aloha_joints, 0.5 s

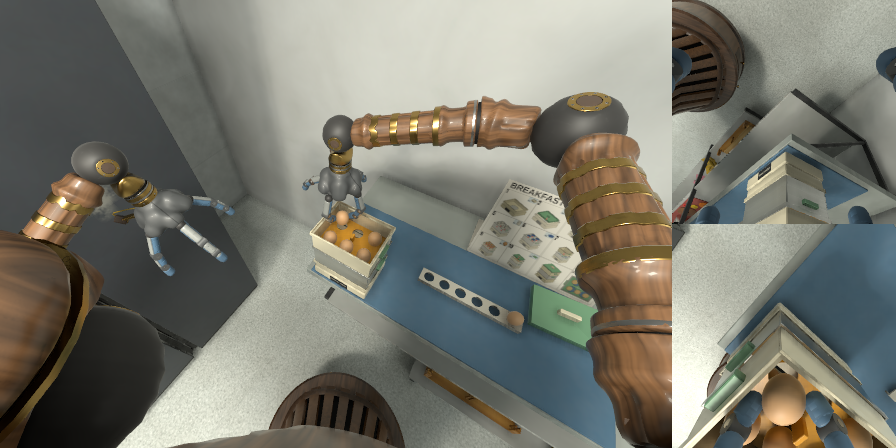R joints 8 96 -107 92 92 -73 -165, 642 125 1064, 6 -1 -100, -37 -93 -1, 161, tips 0 -142 158, 140 0 161, 1 39 180, -39 -1 179. L joints -74 -61 97 130 83 -103 -93, 419 478 1095, 9 -26 -96, 44 88 -20, 195, tips 0 110 179, 110 0 179, 0 -110 179, -110 0 179. Torso joints 454. Base. Camera 109 21 1691, 59 13 -79, 22 -98 0
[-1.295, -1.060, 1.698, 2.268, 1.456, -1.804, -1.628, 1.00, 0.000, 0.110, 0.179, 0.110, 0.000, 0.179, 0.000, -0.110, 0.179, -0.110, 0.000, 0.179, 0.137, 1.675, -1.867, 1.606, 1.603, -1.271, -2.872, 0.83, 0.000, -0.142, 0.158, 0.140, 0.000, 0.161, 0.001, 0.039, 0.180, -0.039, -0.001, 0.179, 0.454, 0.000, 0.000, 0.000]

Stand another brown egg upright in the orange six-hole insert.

[-1.295, -1.060, 1.698, 2.268, 1.457, -1.804, -1.629, 1.00, 0.000, 0.110, 0.179, 0.110, 0.000, 0.179, 0.000, -0.110, 0.179, -0.110, 0.000, 0.179, 0.134, 1.636, -1.886, 1.595, 1.562, -1.250, -2.866, 0.75, 0.000, -0.142, 0.158, 0.140, 0.000, 0.161, -0.003, 0.034, 0.178, -0.034, 0.002, 0.177, 0.454, 0.000, 0.000, 0.000]
